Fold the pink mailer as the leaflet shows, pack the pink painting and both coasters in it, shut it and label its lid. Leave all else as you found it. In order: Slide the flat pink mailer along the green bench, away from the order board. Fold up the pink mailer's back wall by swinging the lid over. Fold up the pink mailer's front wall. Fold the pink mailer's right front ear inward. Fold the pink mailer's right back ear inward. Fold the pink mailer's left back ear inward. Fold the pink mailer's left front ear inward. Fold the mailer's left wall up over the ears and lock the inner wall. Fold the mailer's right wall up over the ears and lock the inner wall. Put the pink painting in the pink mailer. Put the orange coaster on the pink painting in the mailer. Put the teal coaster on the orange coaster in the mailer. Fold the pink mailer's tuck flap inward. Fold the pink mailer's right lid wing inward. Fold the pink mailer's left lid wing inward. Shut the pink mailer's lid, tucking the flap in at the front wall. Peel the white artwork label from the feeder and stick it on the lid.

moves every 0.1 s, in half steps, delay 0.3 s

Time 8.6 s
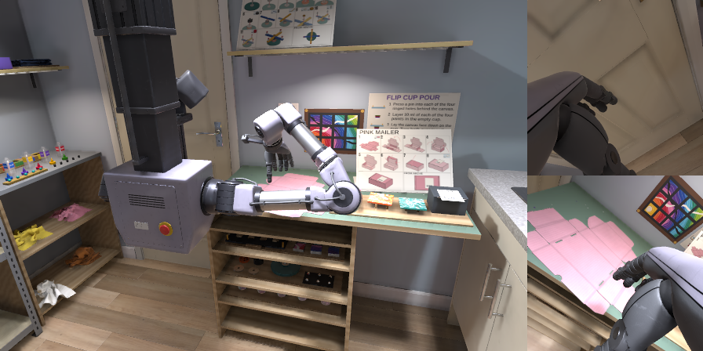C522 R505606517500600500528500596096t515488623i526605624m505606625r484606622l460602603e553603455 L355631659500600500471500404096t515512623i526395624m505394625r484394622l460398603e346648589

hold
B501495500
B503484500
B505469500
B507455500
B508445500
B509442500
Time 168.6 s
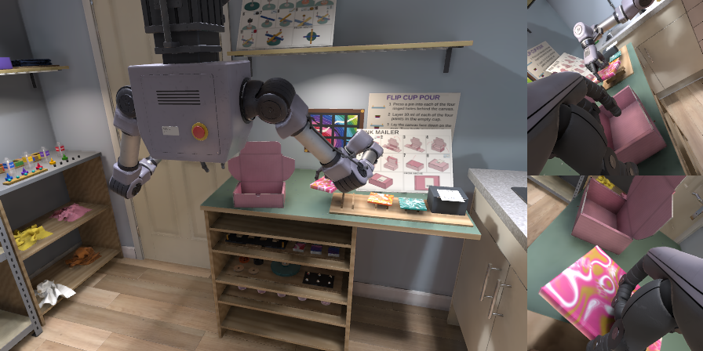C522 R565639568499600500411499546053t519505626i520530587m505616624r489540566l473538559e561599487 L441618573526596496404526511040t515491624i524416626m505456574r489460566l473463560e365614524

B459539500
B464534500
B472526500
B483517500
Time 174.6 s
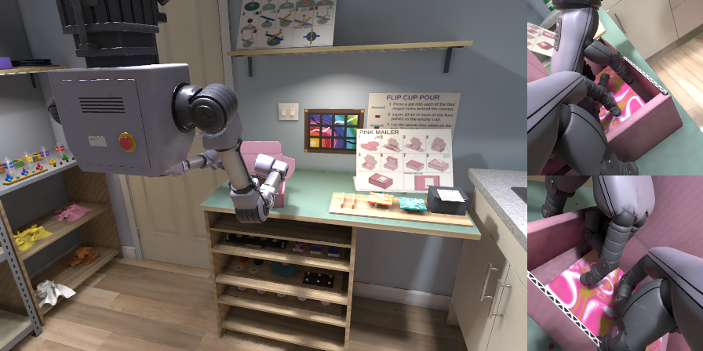C522 R489658577500600499490501599057t519502626i520531583m505616624r489540566l473538559e486617474 L468654582501600494402502522040t515491624i524416626m505456574r489460566l473463560e396598532

R500502496500500500500
hold
Rt499500500i500500499
Rm500501500 Li500502501
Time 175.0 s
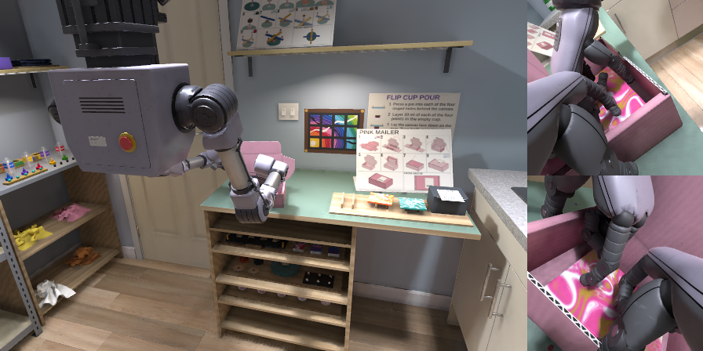C522 R489658577500600500490500600059t519499626i520532579m505615624r489540566l473538559e486618474 L468654582501600494402502522040t515491624i524416625m505456574r489460566l473463560e396598532

Rt500500501
Rt500500501m500500501
Rm500499501
Rt499496499m500497501
R499492497
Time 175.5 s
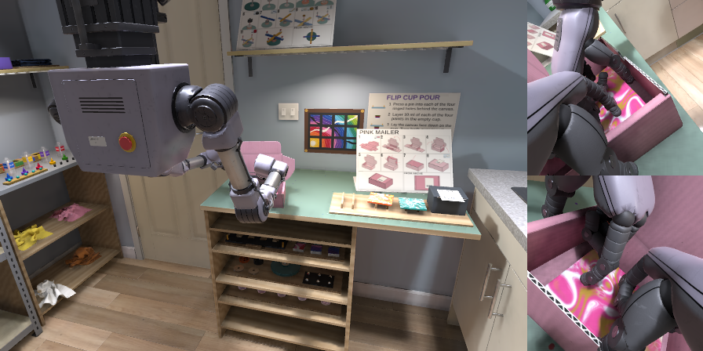C522 R489658577500600499490501600058t519501626i520532578m505616624r489540566l473538559e486617474 L468654582501600494402503522039t515491624i524416626m505456574r489460566l473463560e396598532

R499478497
R501464498m500499499
R501452498t500496499m500500499
R499458497m500500499
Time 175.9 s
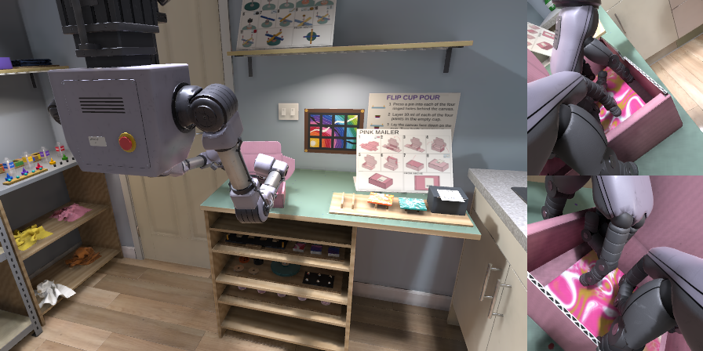C522 R489657577500600499490501600059t518500626i520532578m505616625r489540566l473538559e486618474 L468654582501600494402503522040t515491624i524416626m505456574r489460566l473463560e396598532

R498480499t500496499
Rt500495499
Rm500500501
Rt500496499 L499500497500500500500
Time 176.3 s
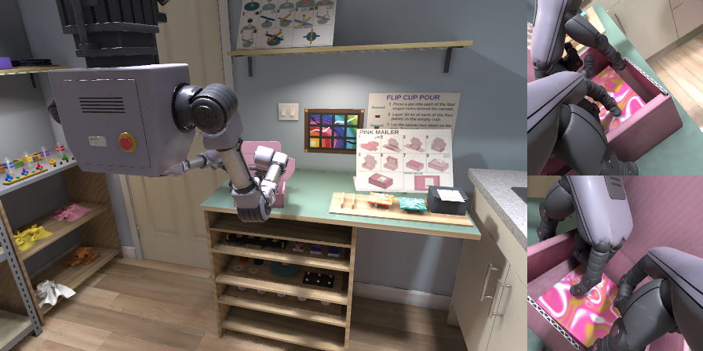C522 R489648577500600500490500599059t518500626i520532578m505615624r489540566l473538559e488617475 L468654582501600494402503522039t515491624i524416626m505456574r489460566l473463560e396598532

hold
Rt500496499 L500502500
Rm500501499
Rt500497499m500501498 Li500499500
